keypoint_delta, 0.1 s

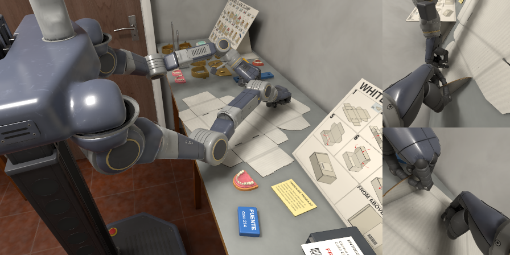R 340 583 869, 25 94 24, 70 -35 63, 0, tips 21 44 80, 18 43 123, 6 44 74, -10 40 66, -22 39 60. L 262 559 958, 44 89 11, -56 17 81, 0, tips 18 -39 103, 20 -54 103, 6 -44 65, -10 -41 58, -21 -40 52. Base. Camera 598, -2 62 78, 100 3 0

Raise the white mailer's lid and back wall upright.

R498526500494502492494504492t501500501i502491495m500500500r500500500l501499501 L497503502506496500505496499t501490495i501507497m500500499r499499499l500500499
